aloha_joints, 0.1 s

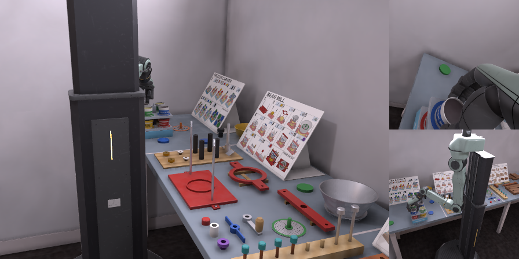R joints 44 -9 119 13 -76 -20, 420 -244 145, -1 0 -100, 92 -39 -1, 44, tips 20 22 149, 31 85 150, 8 86 150, -13 51 68. Torso joints 786. Base. Camera -1476 146 600, 90 -32 -29, -33 -94 2
[0.768, -0.154, 2.081, 0.218, -1.328, -0.357, 0.38, 0.020, 0.022, 0.149, 0.031, 0.085, 0.150, 0.008, 0.086, 0.150, -0.013, 0.051, 0.068, 0.786, 0.000, 0.000, 0.000]

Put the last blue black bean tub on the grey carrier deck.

[0.768, -0.154, 2.083, 0.218, -1.330, -0.357, 0.39, 0.020, 0.021, 0.149, 0.031, 0.086, 0.150, 0.008, 0.087, 0.150, -0.013, 0.050, 0.068, 0.786, 0.000, 0.000, 0.000]
